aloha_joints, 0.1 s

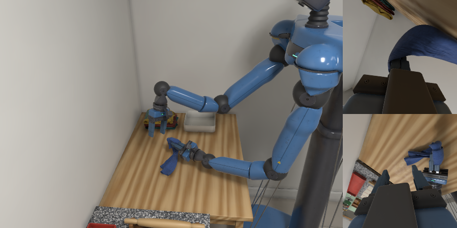R joints -18 46 72 7 -108 60, 669 -2 220, 15 17 -97, -63 -74 -22, 64. L joints -27 5 75 147 -14 55, 595 -82 99, 82 -57 3, 53 75 -38, 7. Torso joints 658. Base. Camera 422 1095 937, 13 -87 -48, -99 -13 -5
[-0.476, 0.082, 1.318, 2.562, -0.238, 0.962, 0.07, -0.306, 0.807, 1.264, 0.122, -1.877, 1.056, 0.68, 0.658, 0.000, 0.000, 0.000]

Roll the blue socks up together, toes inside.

[-0.498, 0.067, 1.325, 2.565, -0.233, 0.881, 0.06, -0.309, 0.800, 1.265, 0.102, -1.888, 1.095, 0.68, 0.658, 0.000, 0.000, 0.000]
